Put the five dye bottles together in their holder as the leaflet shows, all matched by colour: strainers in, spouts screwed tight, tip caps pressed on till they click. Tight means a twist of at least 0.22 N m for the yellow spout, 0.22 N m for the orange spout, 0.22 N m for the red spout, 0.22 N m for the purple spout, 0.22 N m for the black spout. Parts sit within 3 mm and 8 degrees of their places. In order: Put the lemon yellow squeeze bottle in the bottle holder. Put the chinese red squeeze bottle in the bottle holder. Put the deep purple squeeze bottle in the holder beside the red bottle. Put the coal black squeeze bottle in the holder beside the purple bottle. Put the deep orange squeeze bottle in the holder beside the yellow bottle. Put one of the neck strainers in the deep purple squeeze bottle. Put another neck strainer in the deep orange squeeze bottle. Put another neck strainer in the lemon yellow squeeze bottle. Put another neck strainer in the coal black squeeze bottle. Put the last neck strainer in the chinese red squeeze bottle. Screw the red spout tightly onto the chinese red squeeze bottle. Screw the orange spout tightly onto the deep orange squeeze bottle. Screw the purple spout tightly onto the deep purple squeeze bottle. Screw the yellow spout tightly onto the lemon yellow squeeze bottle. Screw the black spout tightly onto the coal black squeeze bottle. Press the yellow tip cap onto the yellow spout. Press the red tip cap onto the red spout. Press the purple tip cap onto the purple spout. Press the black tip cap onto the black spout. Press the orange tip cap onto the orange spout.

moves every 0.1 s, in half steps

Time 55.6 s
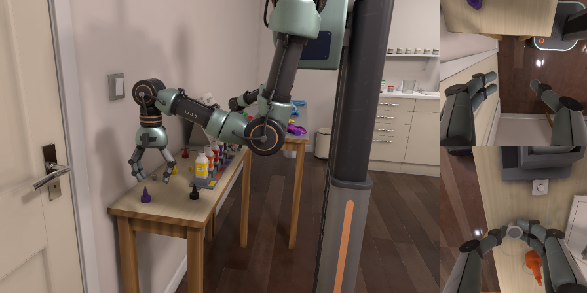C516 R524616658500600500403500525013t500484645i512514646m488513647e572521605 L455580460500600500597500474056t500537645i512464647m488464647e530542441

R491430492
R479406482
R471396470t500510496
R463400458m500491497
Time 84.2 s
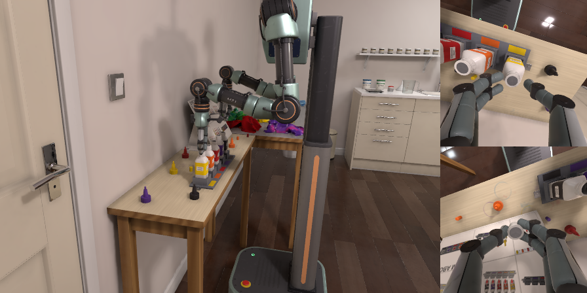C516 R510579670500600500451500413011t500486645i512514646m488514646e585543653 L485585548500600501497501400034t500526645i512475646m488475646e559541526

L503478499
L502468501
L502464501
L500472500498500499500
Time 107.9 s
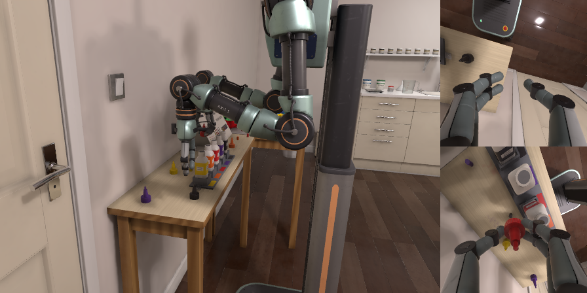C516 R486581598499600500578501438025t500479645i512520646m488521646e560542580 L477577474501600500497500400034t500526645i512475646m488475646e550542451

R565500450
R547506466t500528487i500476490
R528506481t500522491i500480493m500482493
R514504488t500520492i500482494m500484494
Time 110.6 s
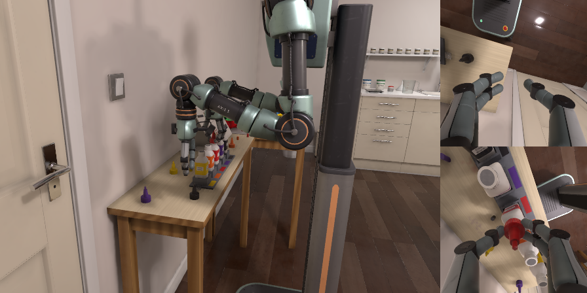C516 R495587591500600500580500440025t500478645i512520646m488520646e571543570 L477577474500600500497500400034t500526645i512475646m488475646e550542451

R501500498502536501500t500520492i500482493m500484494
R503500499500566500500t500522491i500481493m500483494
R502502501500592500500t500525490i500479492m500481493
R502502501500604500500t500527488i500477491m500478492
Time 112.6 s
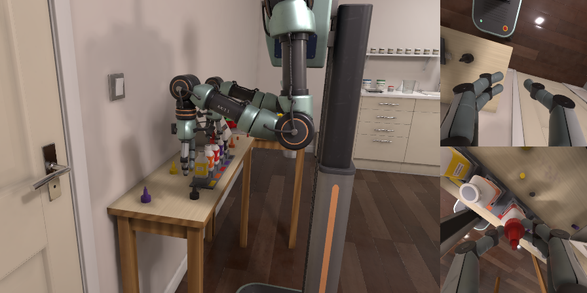C516 R496587590500600500458500591025t500478645i512520646m488520646e571543569 L477578474501600500497500400034t500526645i512475646m488475646e550542451

R501500498500608500500
R503500499500606500500
R502502501500606500500
R500500500500606500500
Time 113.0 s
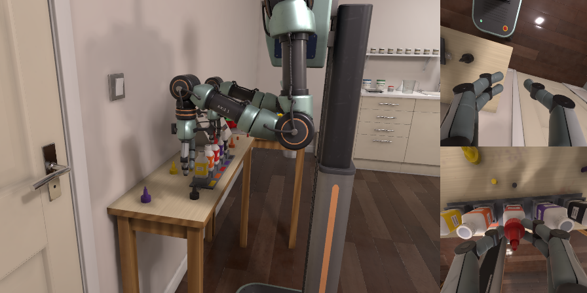C516 R496587590500600500536500593025t500478645i512520646m488520646e571543569 L477577474501600500497500400034t500526645i512475646m488475646e550542451

R500500500502606501500
R502502501502608501500
R502500501499610502500t500526488i500478491m500479492
R502500501499608502500t500528487i500476490m500477491
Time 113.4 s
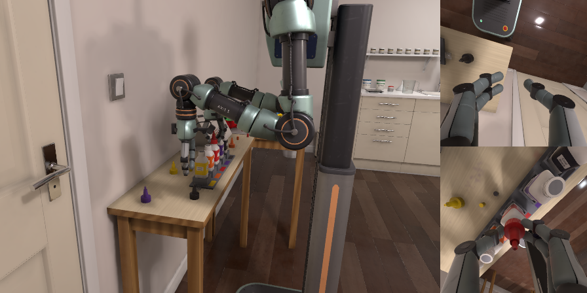C516 R495587590500600500592500539025t500478645i512520646m488520646e571543569 L477577474500600500497500400034t500526645i512475646m488475646e550542451

R502502501500600500500
R502500501500562500500
R502500501500524500500
hold
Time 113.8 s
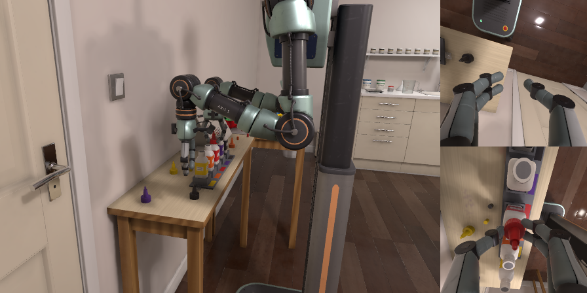C516 R495587591500600500600500493025t500478645i512520646m488520646e571543569 L477577474500600500497500400034t500526645i512475646m488475646e550542451

Rt500526488i500478491m500480492
Rt500521491i500482493m500483494
R501500498500496500500t500507498i500494499m500494499
R500498500500494500500t500499500i500501500m500501500
R500496500499492502500t500498500i500502500m500502500
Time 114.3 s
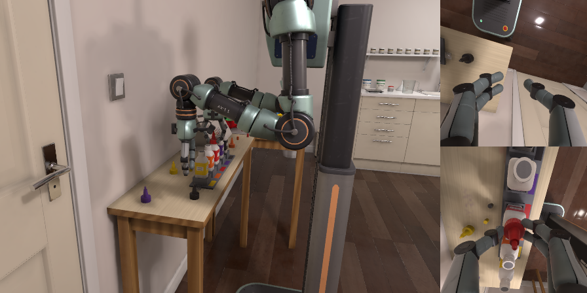C516 R495587590501600500600499494027t500477645i512521647m488521646e570543569 L477577474500600500497500400034t500526645i512475646m488475646e550542451

R500496500499484502500t500497500i500503500m500503500
R503496499500448500500t500497500i500504500m500504500
R503496499500410500500t500497500
R503498499500390500500t500499500
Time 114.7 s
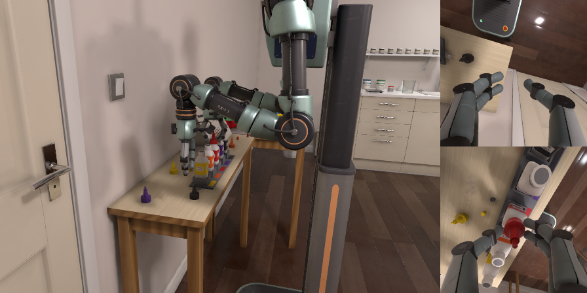C516 R495587590500600500595500531034t500473645i512525647m488525646e570543569 L477577474500600500497500400034t500526645i512475646m488475646e550542451

R503500499500386500500t500499500i500503500
R503500499500386500500m500501500
R503498499500384500500t500499500m500501500
R503498499500386500500
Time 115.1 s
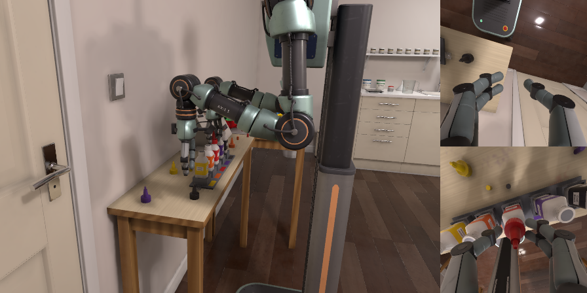C516 R495587590500600500539500592037t500472645i512527647m488526646e570543568 L477577474500600500497500400034t500526645i512475646m488475646e550542451

R504498500500388500500m500501500
R504498500500386500500
R504498500500388500500
R504498502498388499500
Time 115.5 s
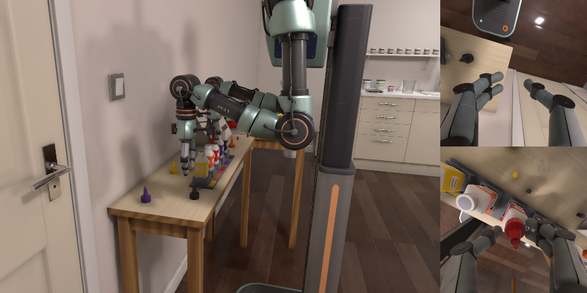C516 R496587590500600501457500590038t500472645i512528647m488527646e571542568 L477577474500600500497500400034t500526645i512475646m488475646e550542451

R504498502498386499500
R501498503500384500500
R502500501500386500500
R502498501500386500500
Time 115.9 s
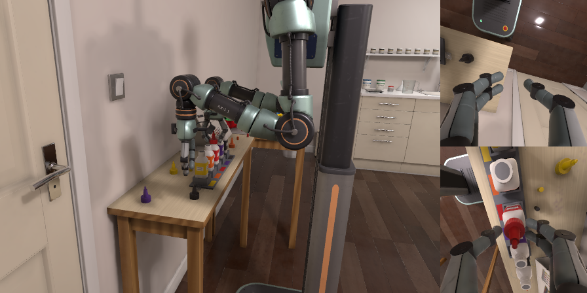C516 R496587591500600500404500527038t500472645i512528647m488527646e571543569 L477577474500600500497500400034t500526645i512475646m488475646e550542451

R502498501500386500500
R502498501500386500500
R502500501500388500500
R501500503498386499500
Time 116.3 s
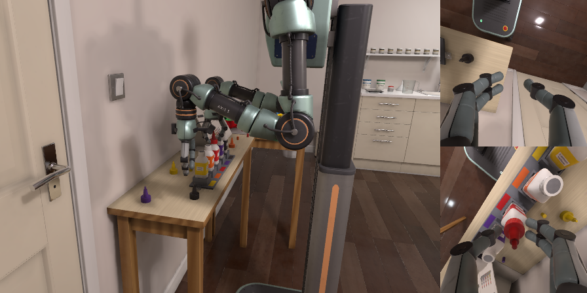C516 R496587591500600501416500446038t500472645i512528647m488527646e571543569 L477577474500600500497500400034t500526645i512475646m488475646e550542451

R501498503498384499500
R500498500500386500500
R500498500500388500500
R501498498500386500500
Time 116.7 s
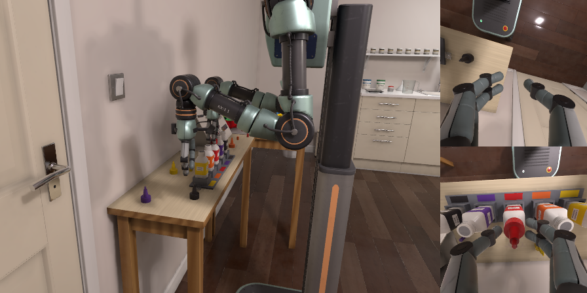C516 R496587591500600500486500401038t500472645i512528647m488527646e571543570 L477577474500600500497500400034t500526645i512475646m488475646e550542451

R501498498500388500500
R501500498500384500500
R500500500500392500500
R502498501500432500500
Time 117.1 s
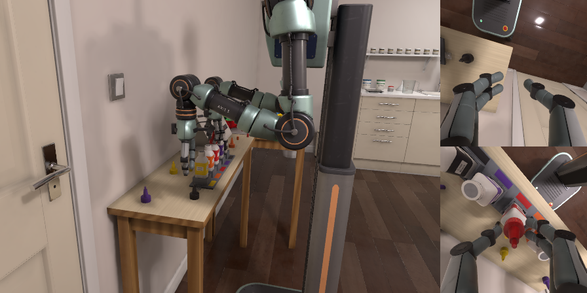C516 R495587591500600500562500422038t500472645i512528647m488527646e570543569 L477577474500600500497500400034t500526645i512475646m488475646e550542451

hold
hold
hold
R503498499500504500500t500504500i500494499m500496500
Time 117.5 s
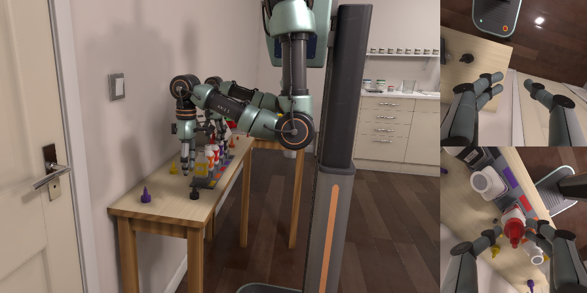C516 R495587591500600500571500429038t500472645i512528647m488527646e570543570 L477577474500600500497500400034t500526645i512475646m488475646e550542451

R503498499500506500500
R502500501500506500500t500504500i500494500m500496500
R502500501500506500500t500504500i500495500m500496500
R502498501500508500500t500499500i500501500m500496500
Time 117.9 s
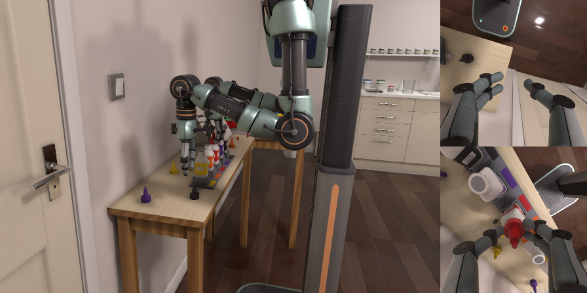C516 R495587591501600500568500426030t500475645i512523647m488523646e570543570 L477577474500600500497500400034t500526645i512475646m488475646e550542451

R503498499499516502500t500500501i500499500m500501500
R503500499499550502500t500511496i500491497m500493498
R504500502500584500500t500523491i500483494m500485495
R504498502500602500500t500523490i500482494m500482494
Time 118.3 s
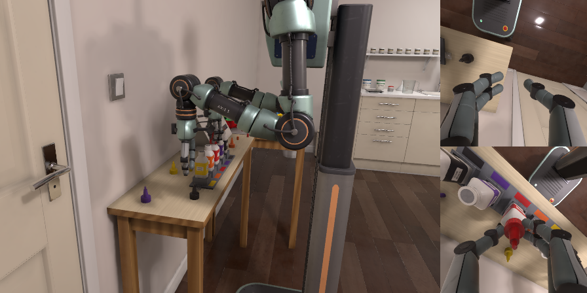C516 R496587591500600500538500407026t500478645i512521646m488522646e571543570 L477577474500600500497500400034t500526645i512475646m488475646e550542451

R502498501502604501500
R503498499502606501500i500482494m500483494
R503498499500606500500
R504498500500606500500
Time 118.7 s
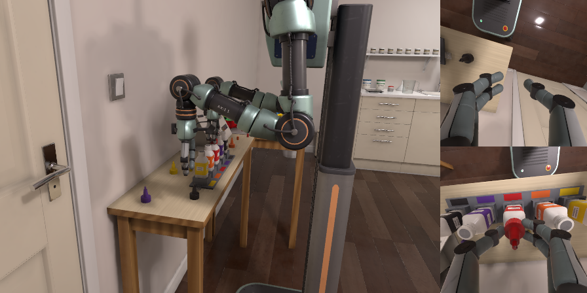C516 R496587591500600500462500407025t500478644i512520646m488521646e571543570 L477577474500600500497500400034t500526645i512475646m488475646e550542451

R504498502500608500500
R503500499500606500500
R503500499500606500500
R503498499502606501500
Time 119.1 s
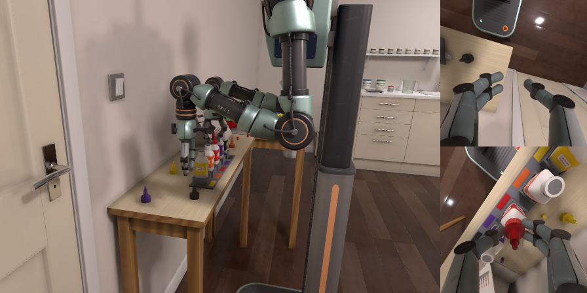C516 R496587591500600500412500453025t500478644i512520646m488521646e571543570 L477577474500600500497500400034t500526645i512475646m488475646e550542451

R503498499502606501500
R503498499500604500500
R503498499500606500500
R501498498500606500500
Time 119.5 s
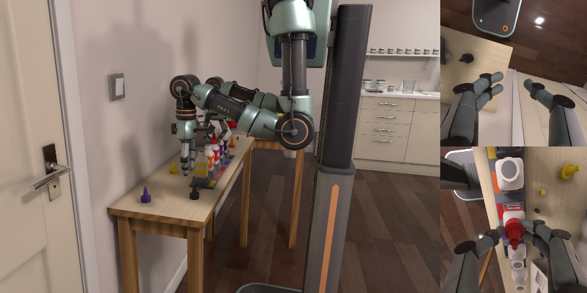C516 R496587591500600500404500529025t500478644i512520646m488521646e571543569 L477577474500600500497500400034t500526645i512475646m488475646e550542451

R501498498500606500500
R501498498500604500500t500522491i500481493m500482494
R501500498500606500500
R501500498500606500500
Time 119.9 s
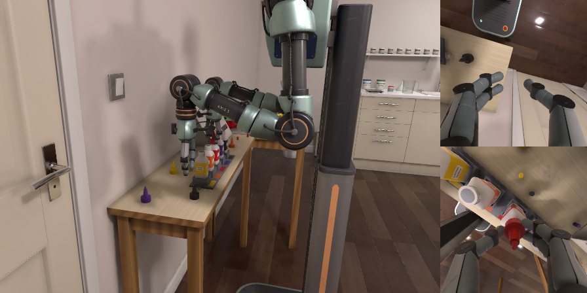C516 R496587590500600500462500592025t500478645i512520646m488521646e571543569 L477577474500600500497500400034t500526645i512475646m488475646e550542451

R500498500500606500500
R500498500500606500500t500519493i500483495m500484495
R502498501502604501500
R502500501502608501500
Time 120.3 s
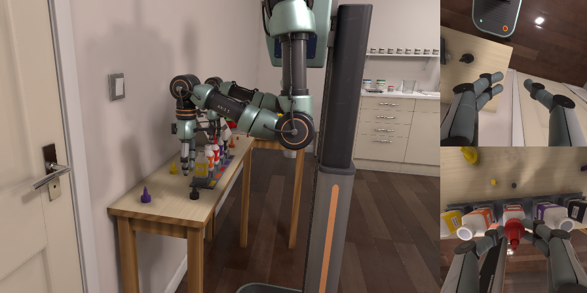C516 R495587590500600500538500593025t500478645i512520646m488521646e571543569 L477577474500600500497500400034t500526645i512475646m488475646e550542451

R500500500499606502500
R500498500499604502500t500521491i500482493m500483494
R502498501500606500500
R502498501500608500500m500484494
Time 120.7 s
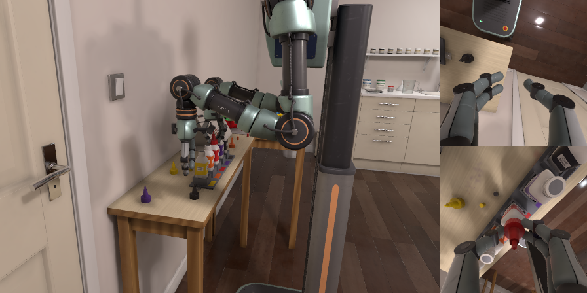C516 R495588590500600500592500539025t500478645i512520646m488520646e571543569 L477577474500600500497500400034t500526645i512475646m488475646e550542451

R502498501500600500500
R502498501500560500500t500523491i500482493m500483494
R502498501500522500500
hold
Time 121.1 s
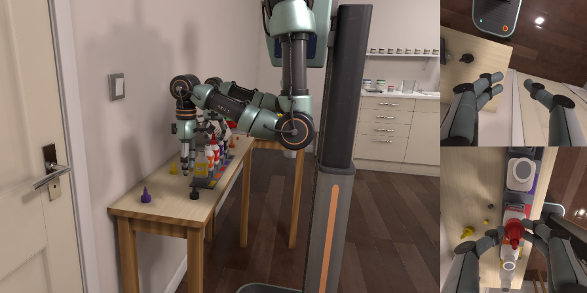C516 R495588591501600500600499492025t500478645i512520646m488521646e570543569 L477577474500600500497500400034t500526645i512475646m488475646e550542451

hold
R501498498499496502500t500517493i500486495m500487495
R501498498499494502500t500506499i500495499m500495499
R502496501500494500500t500499500i500501500m500501500
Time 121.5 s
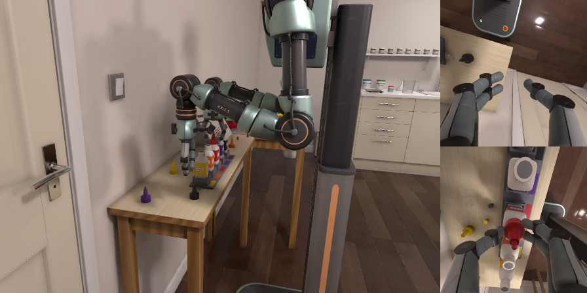C516 R495588591500600500600500494026t500478645i512520646m488521646e571543569 L477577474500600500497500400034t500526645i512475646m488475646e550542451

R502496501500486500500t500498500i500502500m500502500
R501498498500448500500t500497500i500503500m500503500
R501498498500410500500t500497500i500504500m500504500
R503498499500392500500
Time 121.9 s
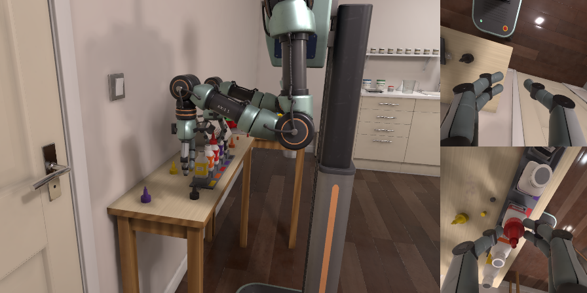C516 R495587590500600500595500530033t500474645i512524647m488524646e570543569 L477577474500600500497500400034t500526645i512475646m488475646e550542451

R503498497500388500500
R503498497500386500500i500502500
R504498500500388500500m500501500
R504500500500388500500t500499500
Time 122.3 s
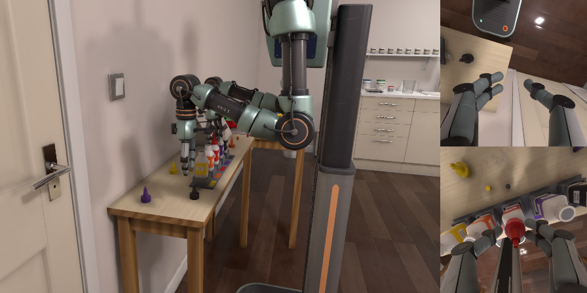C516 R495587590500600500541500591036t500473645i512526647m488526646e570543568 L477577474500600500497500400034t500526645i512475646m488475646e550542451

R504500500500386500500i500501500m500501500
R504498502500388500500
R502498501500388500500
R502498501498386499500
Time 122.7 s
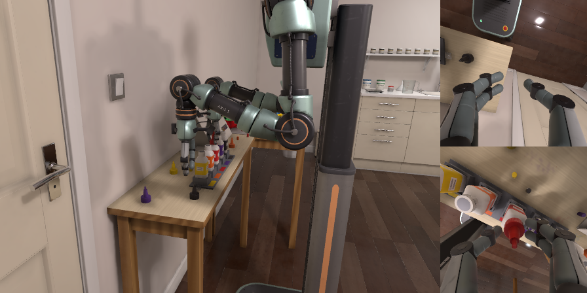C516 R496587590500600501458499591038t500472645i512527647m488527646e571542568 L477577474500600500497500400034t500526645i512475646m488475646e550542451

R504498502498390499500
R504498502500408500500
R503498499500452500500
hold
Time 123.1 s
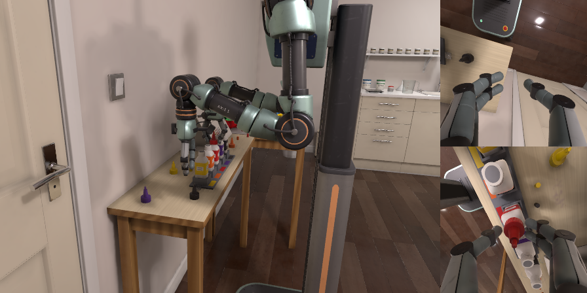C516 R496587590500600500413500550038t500472645i512527647m488527646e571543569 L477577474500600500497500400034t500526645i512475646m488475646e550542451

hold
hold
R502500501500504500500t500505500i500495500m500495500
R504500502500506500500
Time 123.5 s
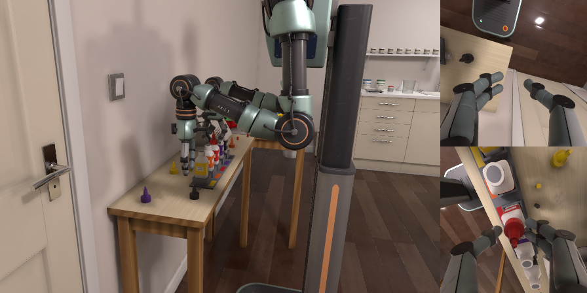C516 R496587590500600500413500550038t500472645i512527647m488527646e571543569 L477577474500600500497500400034t500526645i512475646m488475646e550542451

R504498502500508500500t500505500i500495500
R503498499500508500500t500505500i500495500m500495500
R501498498499508502500t500501500i500498500m500495500
R500498500499514502500t500505498i500496499m500497499
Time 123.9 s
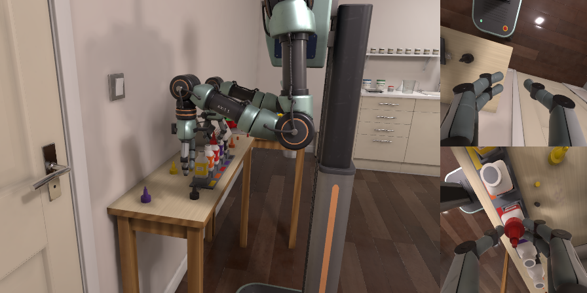C516 R496587590500600500417500555029t500476646i512522647m488522647e571543569 L477577474500600500497500400034t500526645i512475646m488475646e550542451

R502500501500544500500t500517494i500487496m500489496
R503500499500574500500t500528487i500479492m500481492
R501498498500588500500t500530485i500477490m500477491
R501498498502592501500t500530485i500476490m500477491
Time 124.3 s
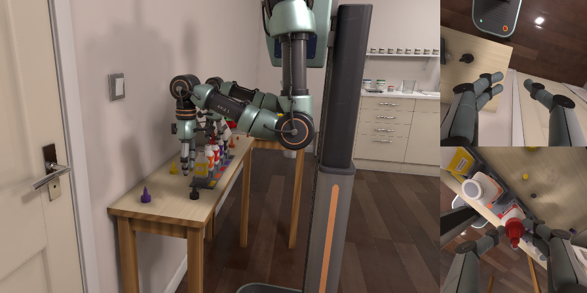C516 R496587590500600500450500587025t500479645i512521646m488521646e571543569 L477577474500600500497500400034t500526645i512475646m488475646e550542451

R500498500502594501500t500529486
R500498500500590500500
R502498501500572500500
R502498501500554500500
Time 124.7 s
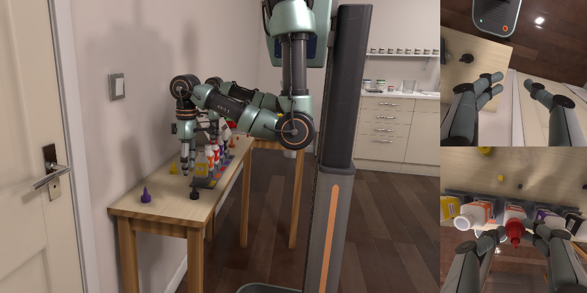C516 R496587590500600500511500599025t500479645i512521646m488521646e571543569 L477577474500600500497500400034t500526645i512475646m488475646e550542451

R502498501500544500500
R500498500500542500500
R501498498500542500500
R503498499500542500500
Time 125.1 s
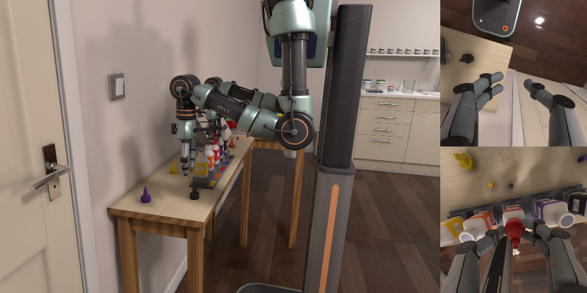C516 R495587590501600500542500591025t500479645i512521646m488521646e570543569 L477577474500600500497500400034t500526645i512475646m488475646e550542451

R502498501499542502500
R502498501499542502500
R502500501500540500500
R502500501500542500500
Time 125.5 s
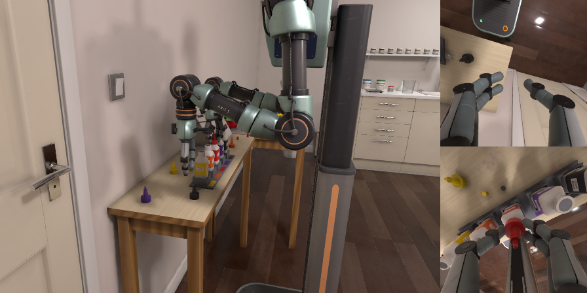C516 R495587590500600500568500573025t500479645i512521646m488521646e571543569 L477577474500600500497500400034t500526645i512475646m488475646e550542451

R500498500500542500500
R502498501500540500500
R502498501500542500500
R502498501500540500500
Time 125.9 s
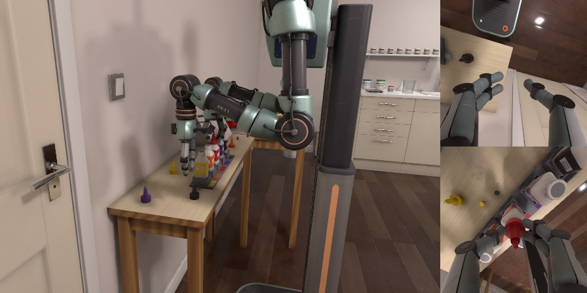C516 R495587590501600500587500549025t500479645i512521646m488521646e570543569 L477578474501600500497500400034t500526645i512475646m488475646e550542451

R502498501502532501500
R502498501500488500500
hold
hold
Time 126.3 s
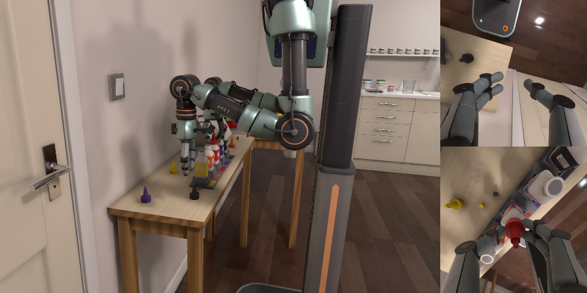C516 R495587591501600500588499547025t500479645i512521646m488521646e570543569 L477577474500600500497500400034t500526645i512475646m488475646e550542451

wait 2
Rt500516494i500486496m500486496
R503496499t500502500i500499500m500499500
Rt500499500i500501500m500501500
Rt500498500i500502500m500502500
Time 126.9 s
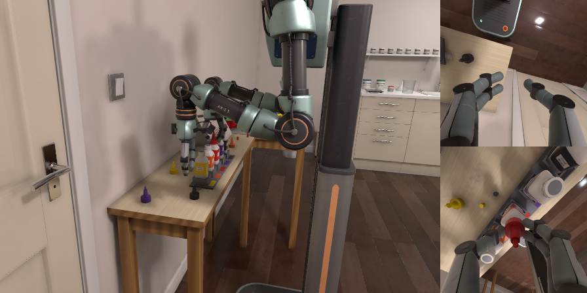C516 R495587591501600500588499547029t500477645i512523647m488523647e570543569 L477577474500600500497500400034t500526645i512475646m488475646e550542451

Rt500497499i500503499m500503499
R503496499t500493500i500507500m500507500
R503482499t500492500i500508500m500508500
R502466501i500506500m500506500
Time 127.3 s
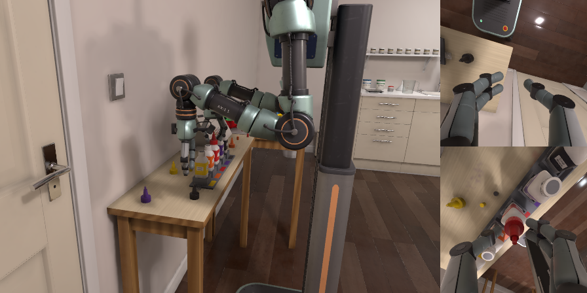C516 R495585590501600500588499547042t500470645i512529647m488529646e570543569 L477577474500600500497500400034t500526645i512475646m488475646e550542451

R502446501500500504500t500497500i500502500
R502440505503500508500
R500456530503500508500
R498478560
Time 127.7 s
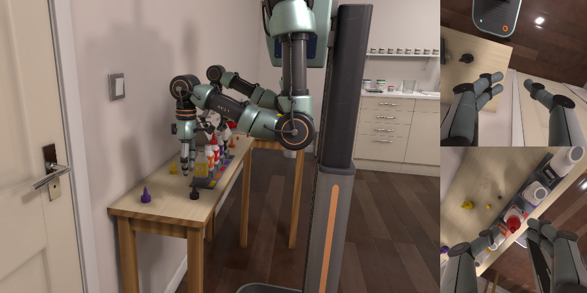C516 R495575595496600502588503547045t500469645i512530647m488531646e570543572 L477578473500600500497500400034t500526645i512475646m488475646e550542451

R498492591498496499500
R500500607496488494500
R505504611497472492500
R511504611500456496500
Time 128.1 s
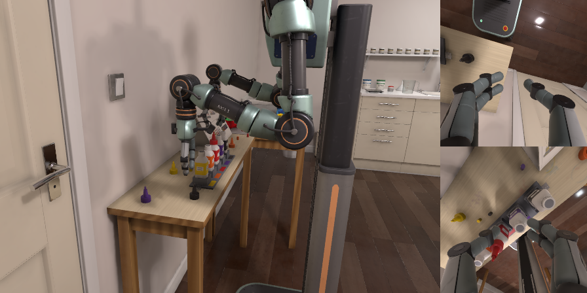C516 R495575617500600500580500560045t500469645i512530647m488531646e571539603 L477577474501600500497500400034t500526645i512475646m488475646e550542451

R516508605501442498500
R521512603500432500500
R528516603499426502500
R531522600499424502500
